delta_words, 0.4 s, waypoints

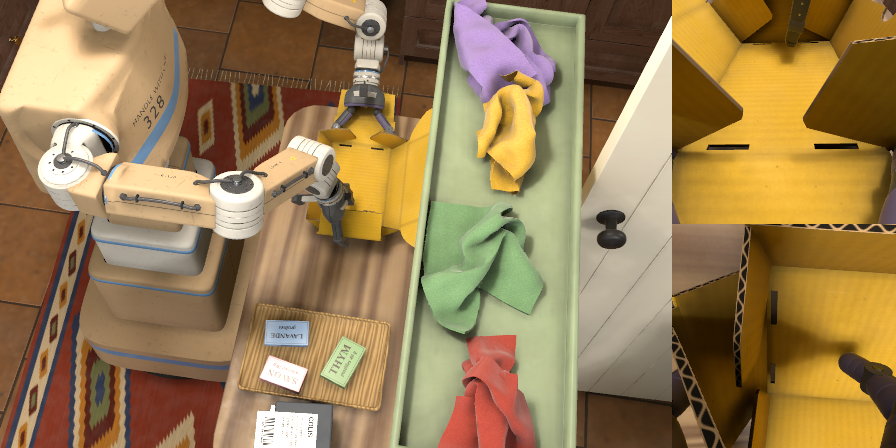R 41 1607 884, 26 96 9, 11 -13 99, 81, tips 0 -49 146, 0 48 146. L 73 1608 1071, -8 47 -88, -100 0 9, 126, tips 0 80 143, 0 -83 142. Base. Camera 1646, 1 88 48, 100 -1 0

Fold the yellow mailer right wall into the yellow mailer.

R up 2 away 6 tipaway 1 close 4t500503500i500500500 L right 0 tipaway 0 close 1t500496502i500508504 B500500500
